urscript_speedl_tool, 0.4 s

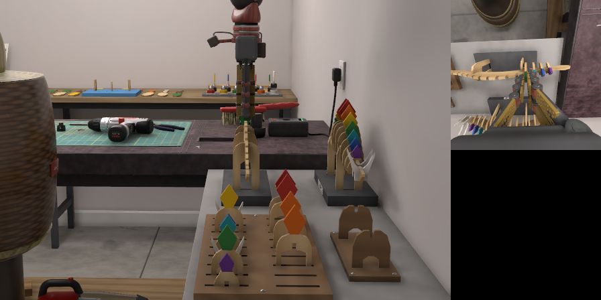R 50 215 1621, 0 100 -1, 1 1 100, 5. Camera 382, 0 19 98, 100 0 0

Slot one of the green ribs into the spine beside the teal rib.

speedl(in_tool([-0.001, 0.000, 0.003, 0.00, 0.00, 0.00]), a=5)
rq_move(216)
